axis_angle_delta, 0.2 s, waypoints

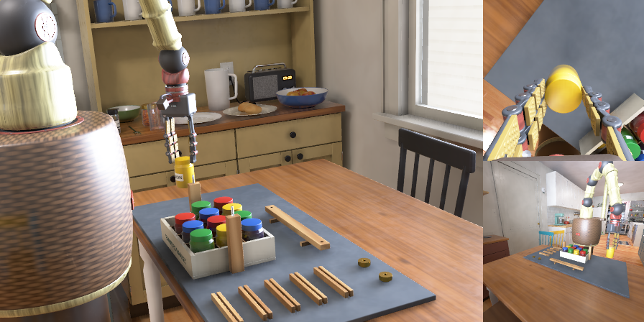R 353 425 182, 0 0 -100, 83 -56 0, 48. Camera 224 -1235 608, 17 95 -26, 98 -20 -7

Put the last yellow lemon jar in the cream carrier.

position: 0.0 0.2 3.1; gripper: 4.6
